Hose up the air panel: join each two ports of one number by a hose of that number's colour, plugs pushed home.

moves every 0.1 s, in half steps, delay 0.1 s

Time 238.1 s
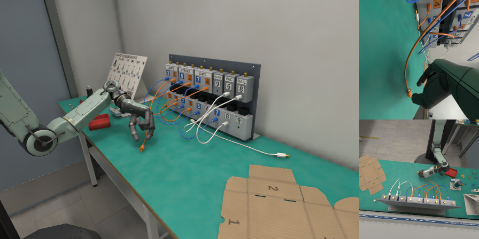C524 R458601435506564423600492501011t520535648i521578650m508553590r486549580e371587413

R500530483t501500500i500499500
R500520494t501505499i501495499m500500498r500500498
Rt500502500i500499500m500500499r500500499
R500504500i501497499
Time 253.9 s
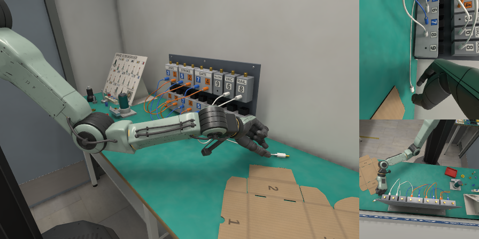C524 R568599403576564487523492597014t519533649i521579650m508553589r487549580e434570389

R536500536501504498500
R519500519
R505498510
hold
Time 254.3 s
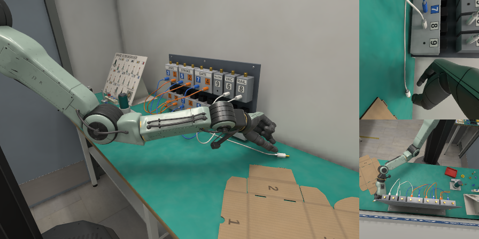C524 R575599409575564485526492596014t519533649i521579650m508553589r487549580e441565393

hold
hold
hold
R511512498t500504500i500497500
R522524493t500505500i500495500
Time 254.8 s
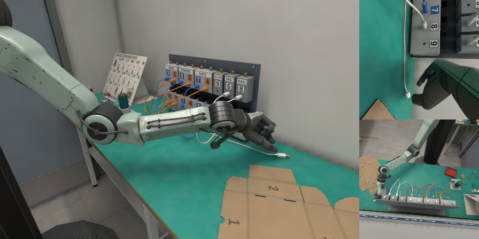C524 R575599410576564485526491596014t519533649i521579650m508553589r487549580e441565393

R527530490t500505500
R524532493t500504500i500496500
R514528496t500503499i500496499r500500499
R504520499t500499500i500499500
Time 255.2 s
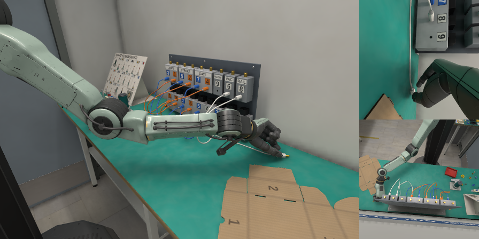C524 R580605408576564485526491596007t520538649i521574650m508553589r487549580e446560392

R502508501t500500499i500499500
R500504500t501505499i501495499m500499499r500500499
Rt502510498i502489497m500499496r500500496
hold
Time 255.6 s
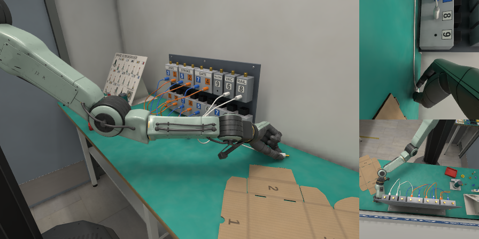C524 R581608408576564485526491596004t519539648i521572650m508553589r487549579e448559392

Rt502511497i501489496m500500496
R499500502m500500496r500500497
R500484500t502512497i502488496m500500496r500500497
R497464497502502501500t502509497i501491497m500500496r500500497
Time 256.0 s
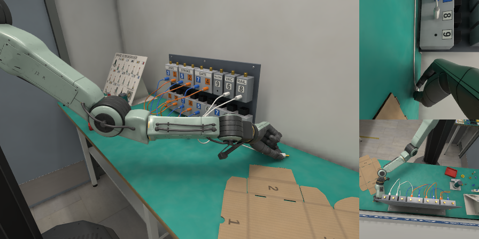C524 R581608408576564485526492596000t518542648i522570649m508552584r487549575e447559392

R481454481502506501500t502505499i501495499m500500496r500501497
R463458466500508500500t501503499i500496499m500500496r500501497
R452468451500508500500t501505499i501495499r500501497
R439480438500510500500t501507498i501493498m500501497r500501497
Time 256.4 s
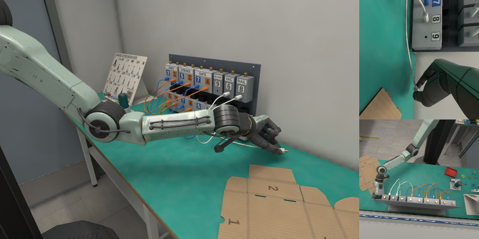C524 R576599404575564483529491595001t519541648i521570650m508552579r487550571e442564391

R430492429500514500500t501508498i502491497r500501498
R425500425500514500500t501510497i502490496r500502498
R425502425500514500500t501511497i502489496m500501499
R425502425500514500500t501512496
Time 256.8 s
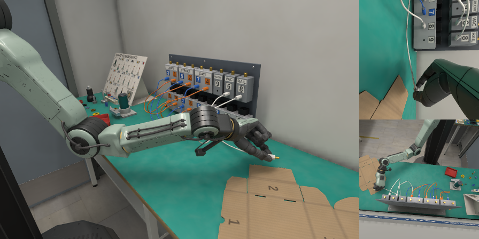C524 R561597389573564477538491592001t519541648i522569649m509553576r487551568e428575387

R425500425498514499500
R425502425498514499500
R425502425499514502500
R427502425499514502500
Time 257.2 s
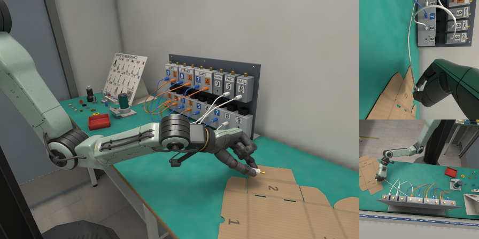C524 R542597370570564468548491587001t519542648i522570649m509554576r487552567e410583385

R427502425500514500500
R425502423500514500500
R425500423499514502500
R425500425499514502500
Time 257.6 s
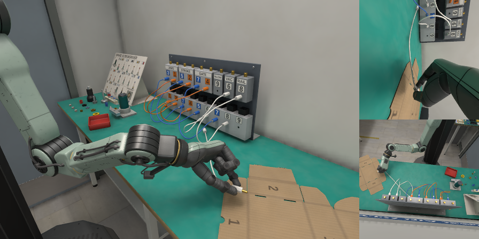C524 R526597354567564462556490582001t519542648i522570649m509554576r487552567e398587384

R425502425500514500500
R427502425498516499500
R427502425497516501500
R425502425499514502500
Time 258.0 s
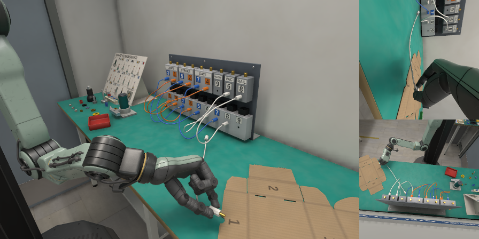C524 R509597337562564455565491576001t519542648i522570649m509554576r487552567e389589385

R425500423500514500500
R425502423500514500500
R427502425499514502500
R432502429499514502500
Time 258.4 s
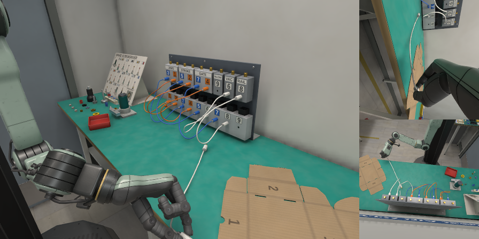C524 R492597321558564449572490569001t519542648i522570649m509554576r487552567e384589385

R441500439499512502500
R457500455497508501500
R474500472498506499500
Rt502509497i501491497
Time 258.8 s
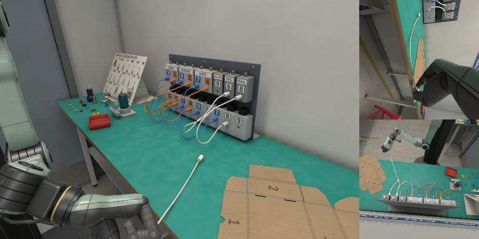C524 R481597310554564445576491564001t519542648i522570649m509554576r487552567e383589384

Rt501505499i500495499
R500500500t501504499i500497499
Rm500500501r500499501
hold
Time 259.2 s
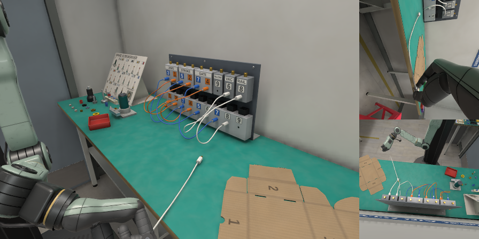C524 R480597308553564444577491563002t519541648i521570650m509554576r487552567e382589384

R501500503r500499502
R509500512499496502500
R517498525499490502500
R528494546500482500500
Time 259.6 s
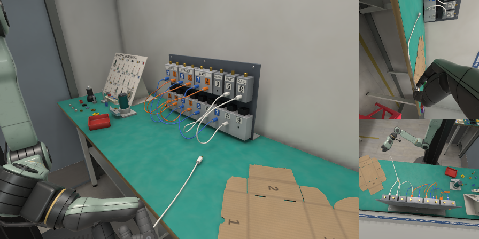C524 R481597310554564445576492565002t519541648i522571650m509554577r487551569e383589384

R541494565498472499500
R549494577498468499500i501495499m500499501
R552492582498468499500t501506498i501493498m500499500r500500499
R554492583500466500500t501508498i501492498
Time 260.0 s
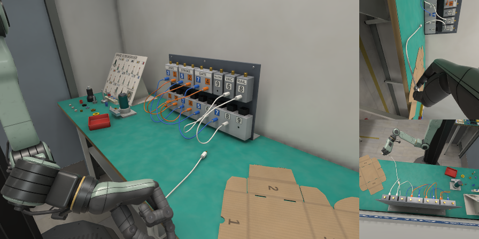C524 R491596325564563456561493579002t519541648i522571650m509554577r487551569e386589384

R554492581500464500500t501509498i501491497m500501499r500501499
R552492580500466500500t501511497i502489496
R552492580497466501500t501512497i502488496r500501499
R554492583497466501500
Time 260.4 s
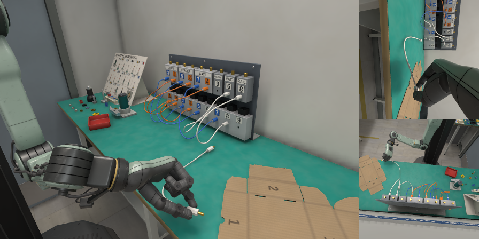C524 R503594344573563473540494592001t519542648i522570649m509554576r487552568e393587381

R554492581500466500500
R554494581500464500500
R554492581500464500500
R554492581498466499500
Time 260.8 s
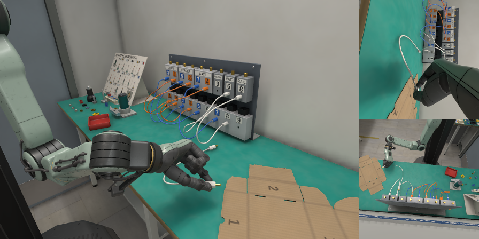C524 R515593363577563492514496599001t519542648i522570650m509554576r487552567e404584379

R554492581498466499500
R556490581500466500500
R557490579499466502500
R554492581497466501500
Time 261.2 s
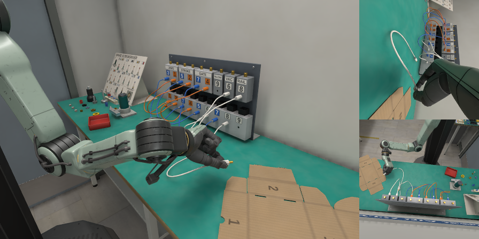C524 R526591379577563508492497600001t519542648i522570650m509554576r487552567e414580378

R554492583498466499500
R549496585500468500500
R542498587500468500500
R526504590498466499500
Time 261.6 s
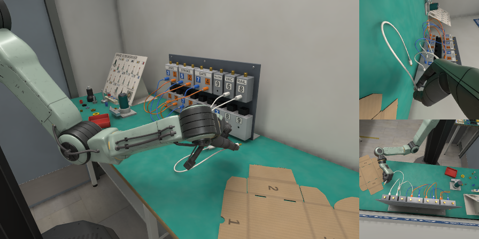C524 R539590401571564529464498593001t519542648i522570650m509554576r487552567e434569381

R510510593497466501500
R500516591497470501500
R498516584498476499500
R503514563500486500500
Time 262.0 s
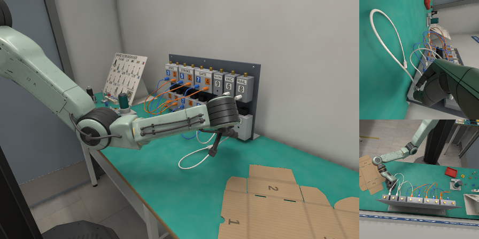C524 R541592420563565543444500583001t519542648i522570650m509554576r487552567e441564386

R513506541500494500500
R512502521t502510497m500500499
Rt502506498i501493498
Rt501504499i500495499
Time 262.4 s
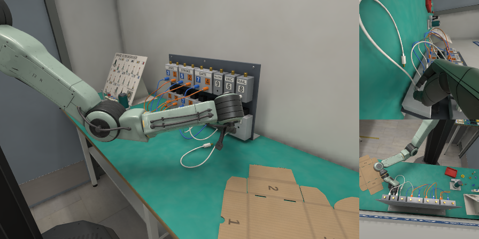C524 R543594430560565547439500579001t519542648i522570650m509554576r487552567e445561390

Rm500499501r500499501
hold
Ri501494498m500499502
hold
